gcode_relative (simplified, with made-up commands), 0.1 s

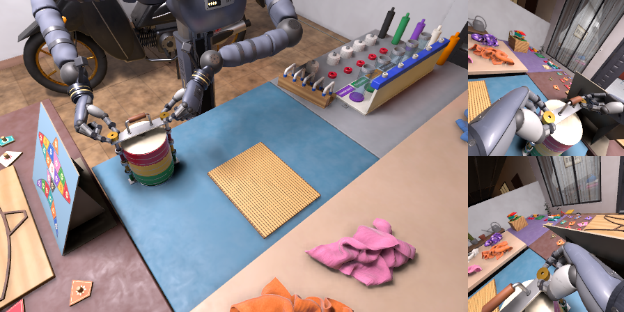R 383 -537 224, 70 48 -53, 57 -82 0, 11, tips 14 28 124, 16 64 125, 6 45 63, -10 43 56, -22 42 51. L 392 -370 222, -26 -81 -53, -95 30 0, 11, tips 16 -28 124, 15 -64 125, 7 -43 63, -10 -41 56, -22 -42 51. Base. Camera 1056 -576 818, -53 37 -76, 56 83 1

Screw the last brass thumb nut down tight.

T1 G91 G1 X0.0 Y0.0 Z0.0 A-0.5 B-0.1 C-2.6 S0.0
T2 G91 G1 X-1.0 Y-0.2 Z-0.1 A0.5 B0.2 C-2.2 S0.0
